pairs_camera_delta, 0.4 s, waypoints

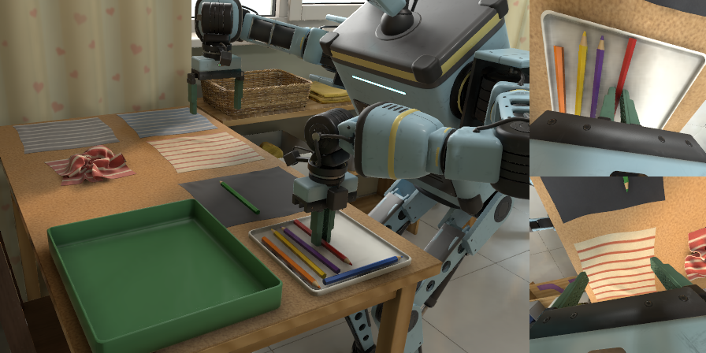R -120 -172 1292, -5 92 39, -85 17 -50, 110. L 105 113 982, -4 92 40, 86 -17 49, 11. Base. Camera 506, 5 -92 -40

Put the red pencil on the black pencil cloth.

R: position x=+0 y=+0 z=+0 | L: position x=+1 y=-18 z=-8 grip=-2
